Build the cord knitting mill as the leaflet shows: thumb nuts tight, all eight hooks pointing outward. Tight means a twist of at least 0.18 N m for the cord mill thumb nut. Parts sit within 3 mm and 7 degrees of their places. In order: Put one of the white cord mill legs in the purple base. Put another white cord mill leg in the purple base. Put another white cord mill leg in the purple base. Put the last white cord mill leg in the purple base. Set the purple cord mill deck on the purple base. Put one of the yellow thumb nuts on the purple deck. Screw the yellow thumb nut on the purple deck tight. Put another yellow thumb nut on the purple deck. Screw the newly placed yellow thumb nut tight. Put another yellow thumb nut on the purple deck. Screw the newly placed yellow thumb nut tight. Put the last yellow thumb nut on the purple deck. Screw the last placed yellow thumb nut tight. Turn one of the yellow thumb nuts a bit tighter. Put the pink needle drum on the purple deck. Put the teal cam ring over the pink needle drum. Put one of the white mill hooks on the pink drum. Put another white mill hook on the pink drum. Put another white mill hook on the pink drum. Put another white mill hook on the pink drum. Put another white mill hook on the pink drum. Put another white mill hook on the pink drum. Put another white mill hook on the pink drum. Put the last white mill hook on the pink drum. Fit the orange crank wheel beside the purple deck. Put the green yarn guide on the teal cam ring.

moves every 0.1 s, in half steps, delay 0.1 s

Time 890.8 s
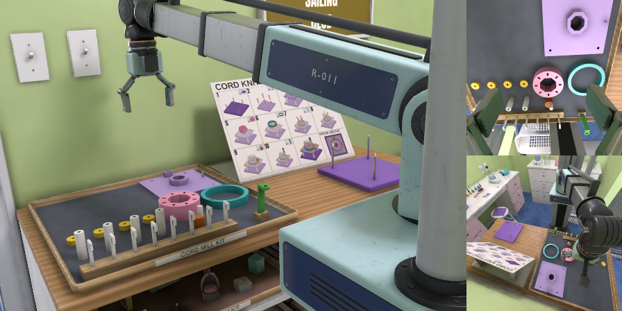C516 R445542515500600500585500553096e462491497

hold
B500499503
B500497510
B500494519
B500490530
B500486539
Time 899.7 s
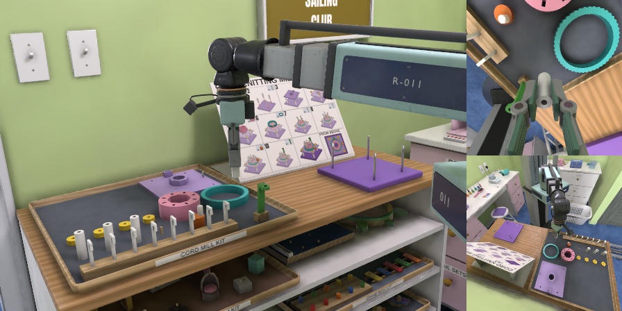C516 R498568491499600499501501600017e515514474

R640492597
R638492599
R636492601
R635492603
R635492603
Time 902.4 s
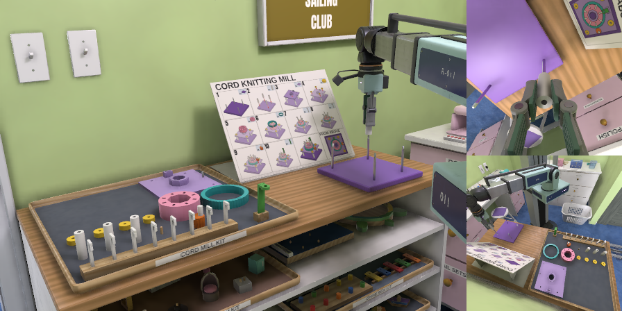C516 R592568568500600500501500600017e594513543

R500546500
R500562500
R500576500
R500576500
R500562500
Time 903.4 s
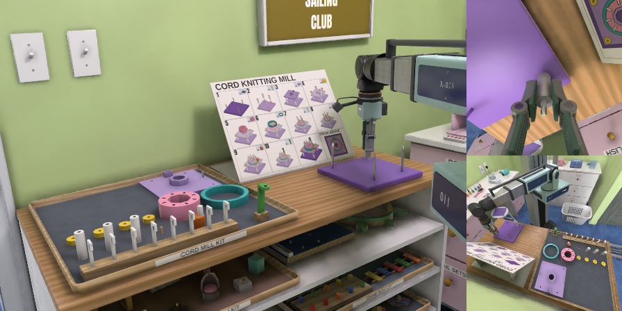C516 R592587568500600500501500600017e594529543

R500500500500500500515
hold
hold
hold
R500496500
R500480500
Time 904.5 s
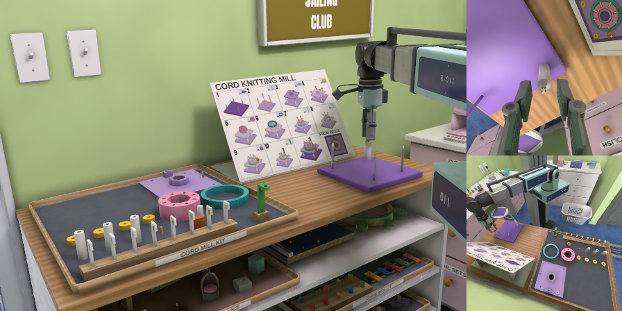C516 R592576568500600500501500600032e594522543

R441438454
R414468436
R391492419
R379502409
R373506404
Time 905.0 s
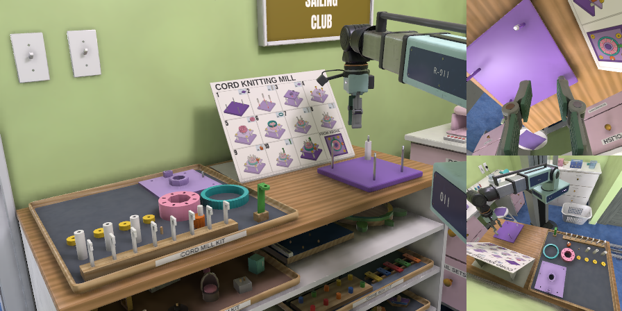C516 R577566557500600500502500600032e584512534

R370508402
R371508404
R371508404
R371508404
R368508402
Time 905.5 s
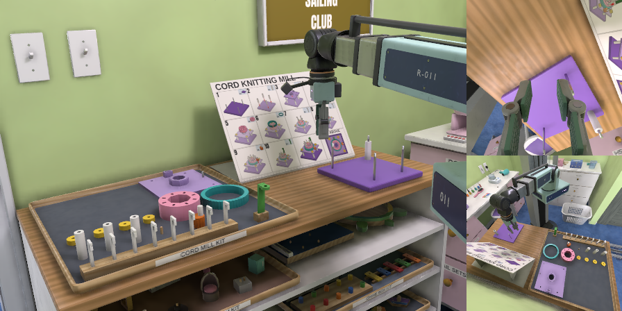C516 R550567537501600500502500600032e562513516

R370508402
R370508402
R371508404
R369508404
R369508404
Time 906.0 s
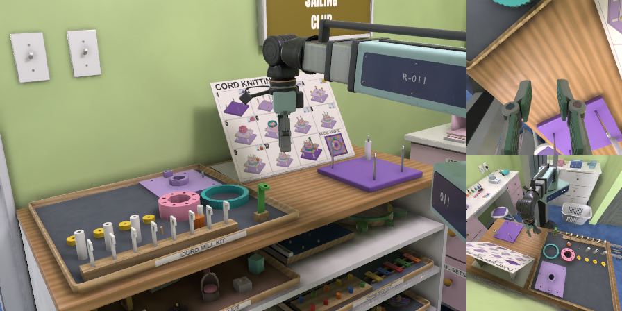C516 R521569515501600500502500600032e536515495

R368508402
R370508402
R370508402
R370508402
R369506404
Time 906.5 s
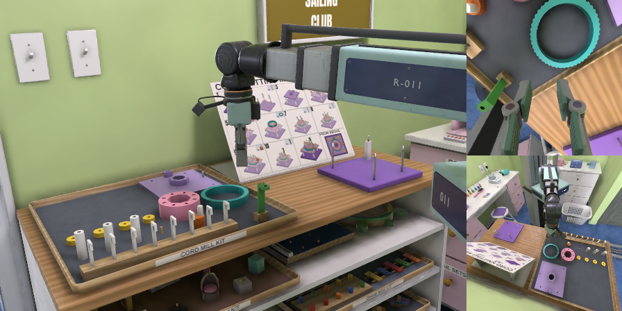C516 R496571497501600500502500600032e517516482

R369506404
R369506404
R370508402
R370508402
R373508404
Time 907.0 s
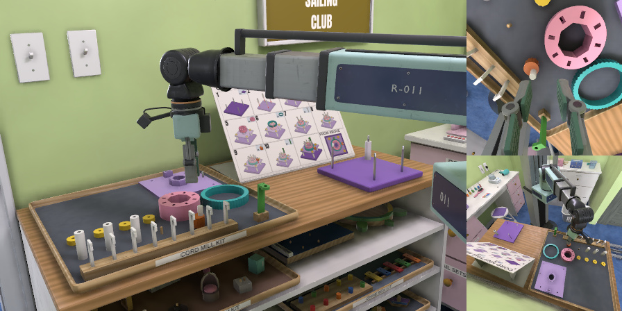C516 R469572477500600500501500600032e493517467

R375510409
R391516419
R409524433
R439534454
R466536475
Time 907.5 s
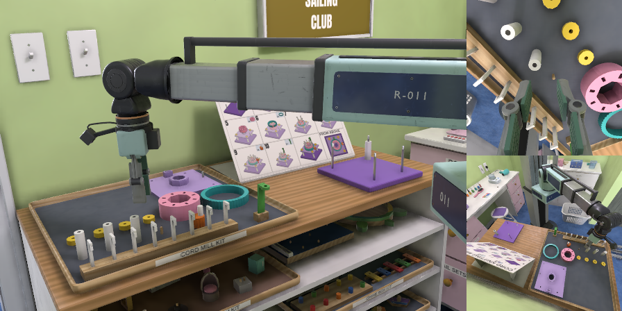C516 R446575460500600500501500600032e471519453

R486528490
R495516497
hold
hold
hold
R500522500
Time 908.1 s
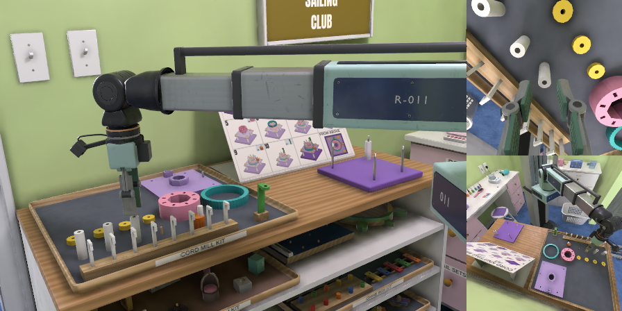C516 R443580458500600500502500600032e467523450

R500542500
R500558500
R500556500
R500538500
hold
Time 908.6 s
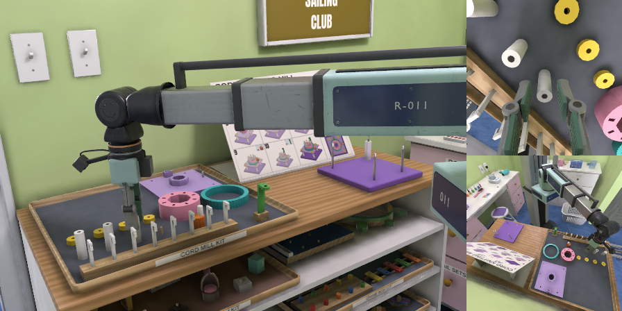C516 R443589458500600500501500600032e467531450

hold
hold
hold
R500500500500500500468
hold
hold
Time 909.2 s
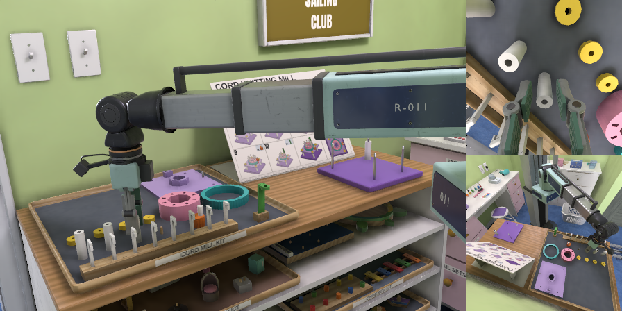C516 R443590458500600500501500600024e467532450

hold
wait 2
R500490500
R500470500
R502440502
R507412503
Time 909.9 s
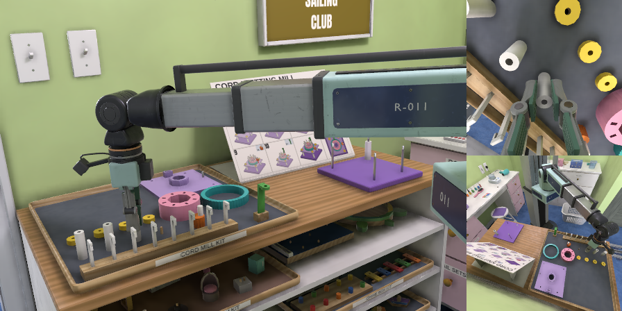C516 R443587458500600500501500600017e467528450

R526404512
R556420526
R591444541
R619466555
R637480565
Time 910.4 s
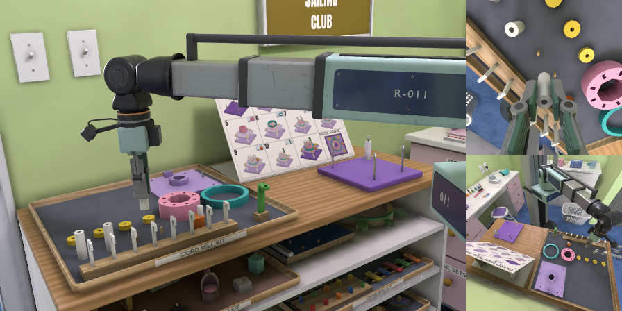C516 R453571462500600500501500600017e479516455

R645486567
R648486569
R650486569
R650488569
R650488569
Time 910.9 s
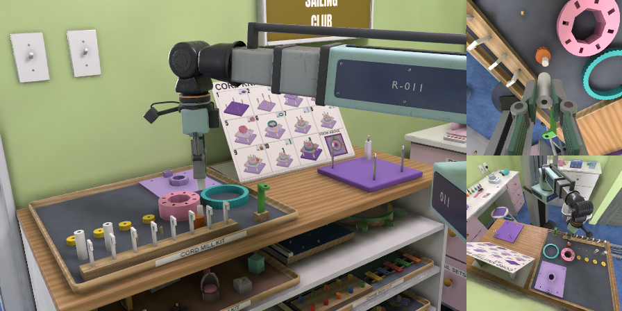C516 R480568475499600499501501600017e502514463

R650488569
R648486569
R648486571
R648486571
R650488571
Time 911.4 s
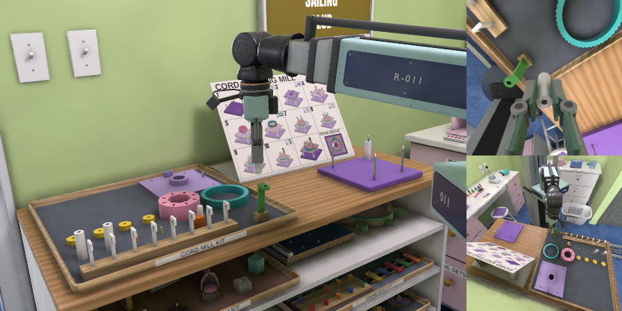C516 R514565491499600499501501600017e535512475

R650488569
R650488569
R648486569
R648486571
R648486571
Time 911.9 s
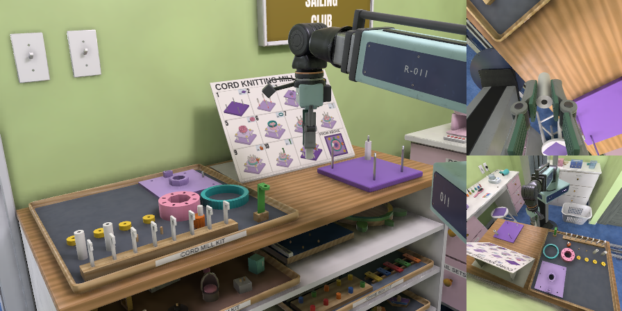C516 R545563505499600499501501600017e560510485

R648486571
R648488569
R637496565
R620512557
R587526544
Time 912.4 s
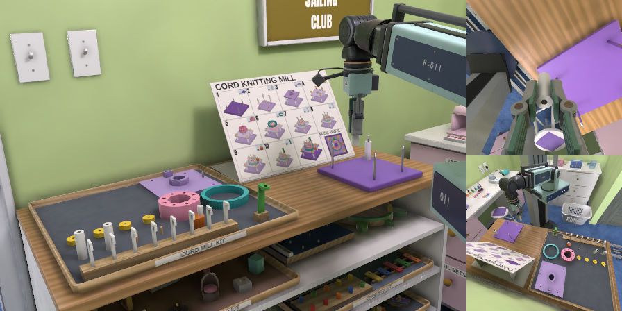C516 R574560518499600500501500600017e583508496

R553538529
R524534515
hold
R502510502
hold
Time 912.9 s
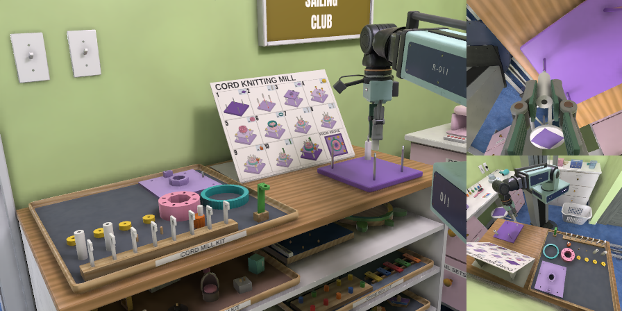C516 R583566523500600500501500600017e588513499

hold
hold
R500506500
R500514500
R500524500
R500532500
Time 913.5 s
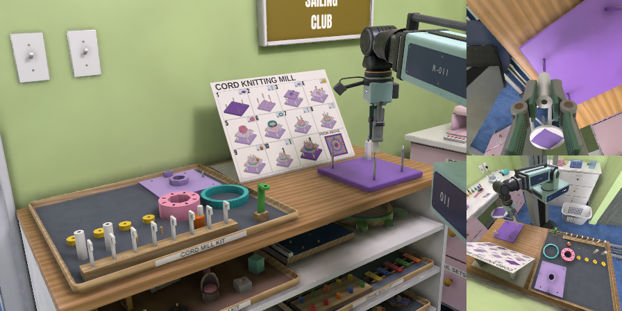C516 R584567523500600500501500600017e588514499

R500548500
R500564500
R500574500
R500572500
R500558500
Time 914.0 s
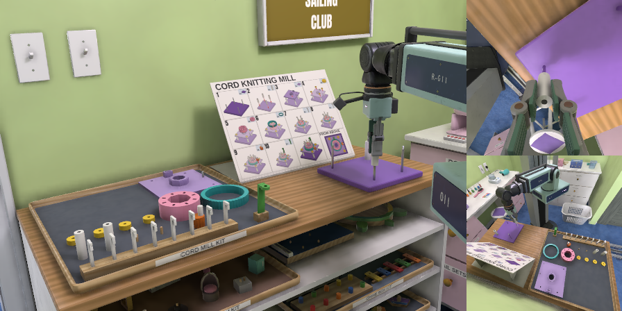C516 R584579523500600500501500600017e588524499

R500542500
R500524500
hold
hold
hold
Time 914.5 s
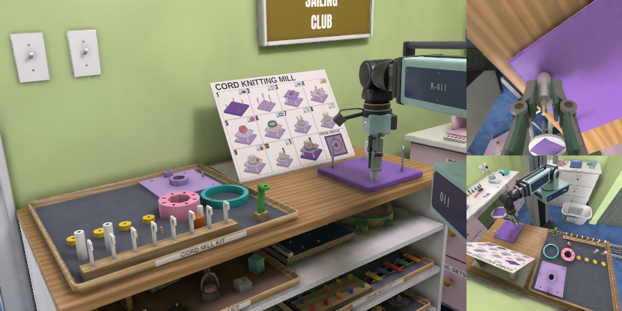C516 R584586523500600500501500600017e588529499

R500500500500500502515
hold
hold
hold
R500496500
R502480500
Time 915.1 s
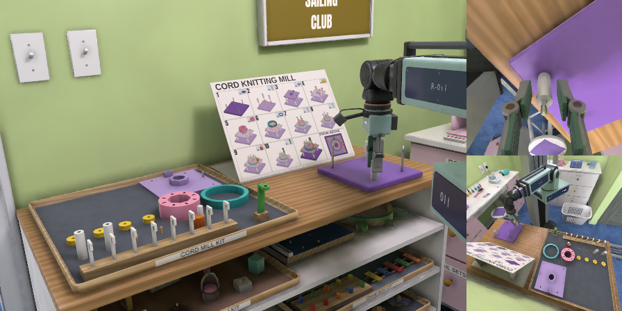C516 R584586523499600500502500600032e589529499

R502458500
R500434500
R498418498
R485410496
R468414489
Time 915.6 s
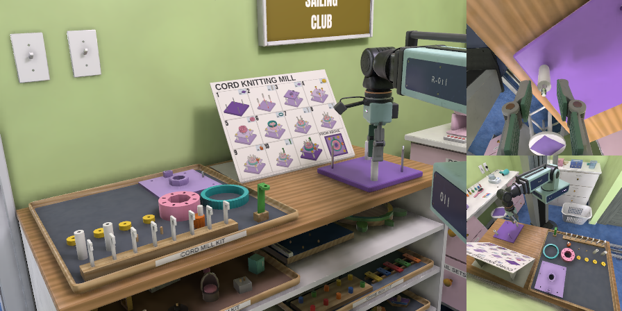C516 R584575523499600500501500600032e588519498

R434438479
R402468468
R375494460
R358506452
R351508449500500500500
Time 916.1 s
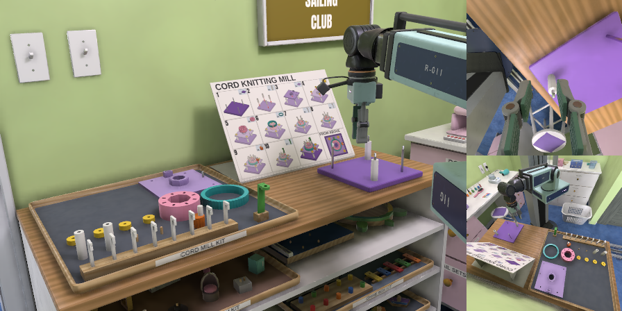C516 R570566519500600500501500600032e578512495

R348510446
R348510444
R348510440
R349510437
R349510437
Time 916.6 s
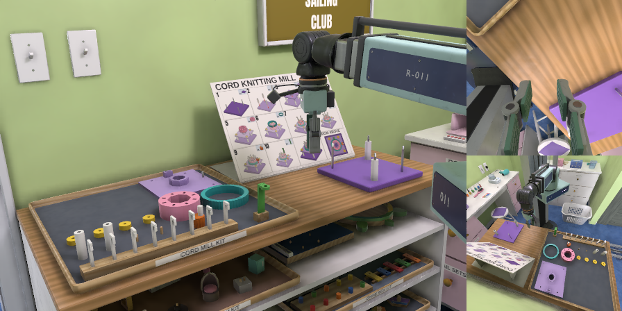C516 R539568508500600501501499600032e552514487

R351510435
R351510433
R352510431
R354510431
R354510429
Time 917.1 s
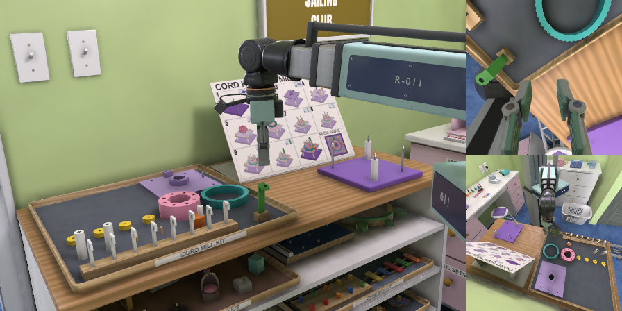C516 R505570493500600501502499600032e521516475

R356510426
R355510424
R357510422
R359510420
R358510418
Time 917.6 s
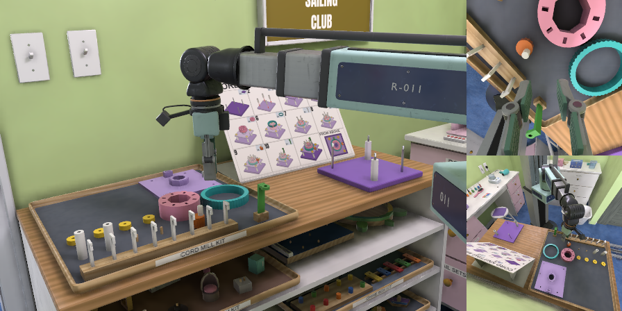C516 R479572480500600501502499600032e500517467

R360510417
R362510417
R368510416
R375510419
R390514427
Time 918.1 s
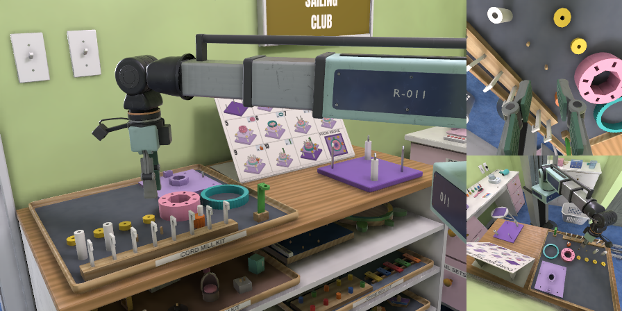C516 R447574461500600501502499600032e469519451

R410518438
R439526458
R462530475
R482524488
R493514495
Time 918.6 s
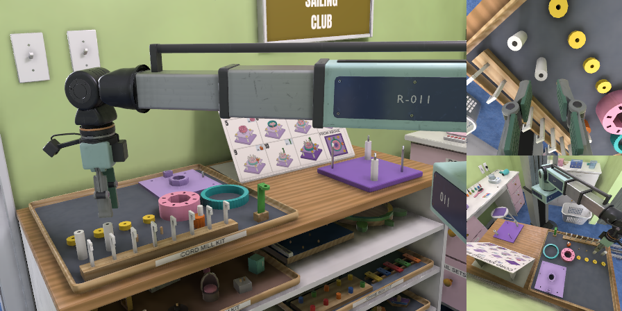C516 R433578451500600500502500600032e457522444

hold
hold
hold
R500522500
R500544500
